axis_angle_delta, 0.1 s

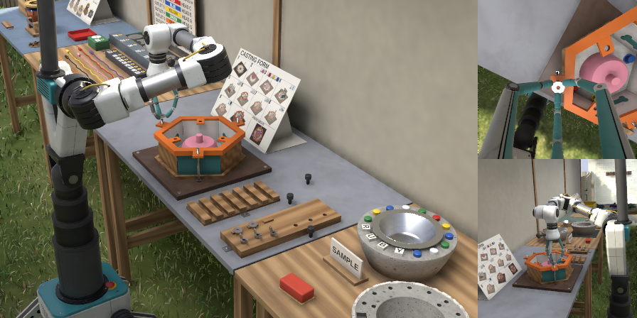R 376 4 157, 0 0 -100, -3 -100 0, 23, tips 0 -17 199, 16 9 199, -15 10 199. Base. Camera -581 -1978 1138, 48 74 -47, 84 -55 -1

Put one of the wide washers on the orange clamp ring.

position: 0.0 0.1 -0.3; gripper: 0.8; thumb: 0.0 0.3 -0.1; index: -0.7 -0.3 -0.2; middle: 0.5 -0.1 -0.1
base: 0.0 0.0 0.0
